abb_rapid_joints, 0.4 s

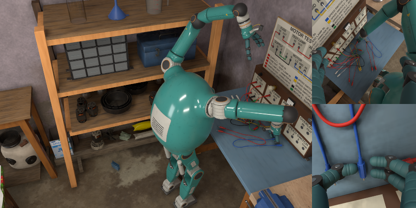R joints 99 80 -122 109 76 -41 -3, 443 -379 1, 21 -5 -98, 51 86 6, 19, tips 0 -18 129, 12 17 130, -12 18 131. L joints 159 31 -75 65 -46 85 -79, 283 -174 612, 26 -46 -85, -93 -34 -11, 126, tips 0 75 145, 12 -74 147, -12 -74 147. Torso joints 476. Base. Camera -852 -961 1350, 41 63 -66, 84 -54 0
T_ROB_R: MoveAbsJ [99.5,80.3,-122.4,109.4,76.1,-41.4,-3.2], vmax, fine, tool0;
T_ROB_R: g_MoveTo 18.8;
T_ROB_R: Set_thumb [0.0,-18.4,129.4];
T_ROB_R: Set_index [11.5,17.2,129.9];
T_ROB_R: Set_middle [-11.5,17.7,130.6];
T_ROB_L: MoveAbsJ [159.2,31.4,-75.1,65.1,-46.3,85.1,-78.9], vmax, fine, tool0;
T_ROB_L: g_MoveTo 126.1;
T_ROB_L: Set_thumb [0.0,75.1,145.4];
T_ROB_L: Set_index [11.5,-74.1,146.5];
T_ROB_L: Set_middle [-11.5,-74.1,146.5];
Set_torso [475.7];
Set_base [0.0,0.0,0.0];

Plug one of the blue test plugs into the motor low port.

T_ROB_R: MoveAbsJ [99.3,80.4,-122.5,109.8,75.4,-41.4,-2.5], vmax, fine, tool0;
T_ROB_R: g_MoveTo 19.2;
T_ROB_R: Set_thumb [0.0,-18.5,130.1];
T_ROB_R: Set_index [11.5,18.2,131.6];
T_ROB_R: Set_middle [-11.5,17.5,131.0];
T_ROB_L: MoveAbsJ [159.3,31.4,-75.1,65.0,-46.3,85.1,-78.9], vmax, fine, tool0;
